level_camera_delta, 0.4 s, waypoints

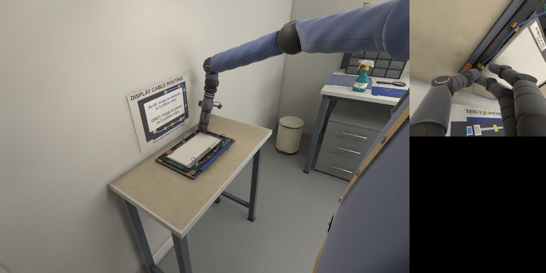R -43 610 1090, -24 94 -25, -1 -26 -97, 5, tips 0 -8 174, 15 32 178, -15 7 176. Base. Camera 1468, -3 52 85, 100 5 0

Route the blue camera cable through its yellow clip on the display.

R500501500508501491499t500501500i500501500m500499500
